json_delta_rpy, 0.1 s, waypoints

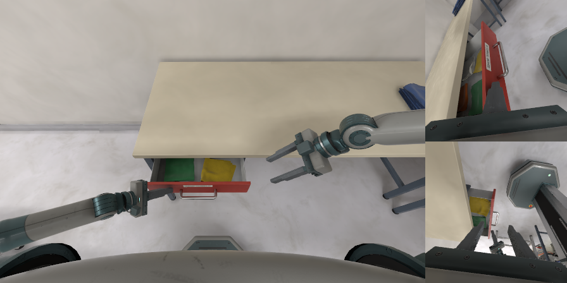R 393 -207 959, 0 57 -82, -100 0 0, 69. L 395 192 744, 43 -64 -63, -82 0 -57, 0. Base. Head 0 55. Camera 125 0 1510, 57 0 -82, 0 -100 0

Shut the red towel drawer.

{"right": {"position": {"x": -0.2, "y": 0.0, "z": 0.3}, "rotation": {"roll": 0.9, "pitch": 0.0, "yaw": -0.2}}, "left": {"position": {"x": 36.6, "y": 0.1, "z": 1.1}, "rotation": {"roll": 0.4, "pitch": 0.2, "yaw": 0.1}}, "base": {"forward": 0.3, "left": 0.0, "turn_left": 0.0}, "head": {"pan": -0.4, "tilt": -0.2}}
